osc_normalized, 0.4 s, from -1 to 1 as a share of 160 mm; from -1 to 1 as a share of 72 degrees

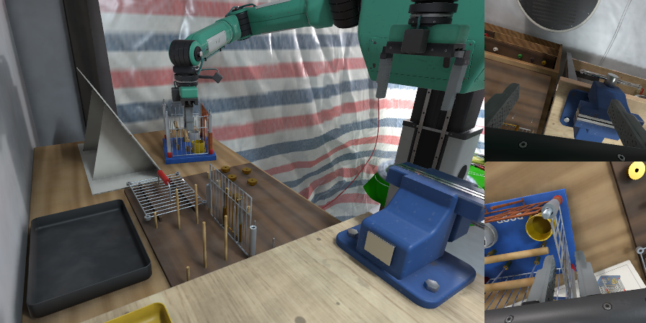R 495 -460 118, -1 0 -100, 35 94 -1, 24. L 323 100 283, 0 0 -100, 0 100 0, 110. Base. Camera 911 373 387, -55 -74 -39, -81 59 2

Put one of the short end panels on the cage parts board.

[0.000, 0.005, 0.001, 0.001, 0.002, 0.000, 1.00, 0.000, 0.000, 0.000, 0.000, 0.000, 0.000, -1.00, 0.000, 0.000, 0.000]
